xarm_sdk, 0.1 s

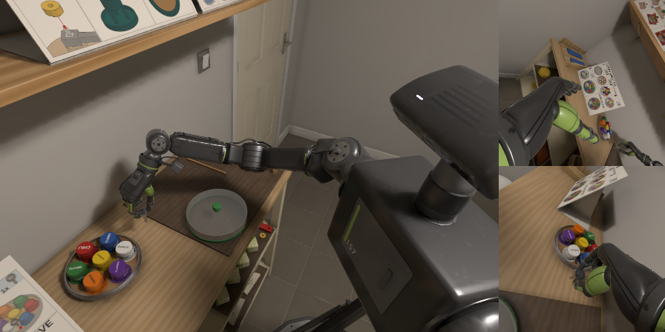R 566 -382 118, 0 1 -100, 78 62 0, 12, tips 16 29 124, 16 66 125, 7 45 63, -11 43 56, -22 41 51. L 394 305 299, 45 -89 -10, -84 -46 30, 96, tips 15 12 123, 21 -106 124, 4 -106 125, -13 -107 122, -28 -104 102. Base. Camera 404 241 795, -19 -74 -64, -98 21 4
right.set_servo_cartesian([565.6, -382.3, 117.7, 179.8, -0.2, 128.6])
right.set_gripper_position(105)
right.move_thumb(15.9, 28.7, 124.1)
right.move_index(15.8, 66.4, 125.2)
right.move_middle(6.5, 44.7, 62.9)
right.move_ring(-10.5, 42.8, 56.2)
right.move_little(-21.8, 41.4, 51.1)
left.set_servo_cartesian([393.6, 305.1, 299.0, 107.6, -71.5, 10.0])
left.set_gripper_position(850)
left.move_thumb(15.0, 12.0, 123.1)
left.move_index(21.1, -105.6, 124.2)
left.move_middle(4.0, -106.2, 125.3)
left.move_ring(-12.6, -106.9, 121.5)
left.move_little(-28.2, -104.4, 102.2)
base.move(0.0, 0.0, 0.0)

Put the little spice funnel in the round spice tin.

right.set_servo_cartesian([610.9, -361.1, 118.0, 179.5, 0.1, 135.9])
right.set_gripper_position(0)
right.move_thumb(17.1, 39.7, 121.1)
right.move_index(17.1, 55.1, 122.3)
right.move_middle(6.5, 44.2, 63.5)
right.move_ring(-10.3, 42.7, 56.0)
right.move_little(-21.0, 40.6, 51.8)
left.set_servo_cartesian([393.1, 305.5, 299.0, 107.4, -71.6, 10.2])
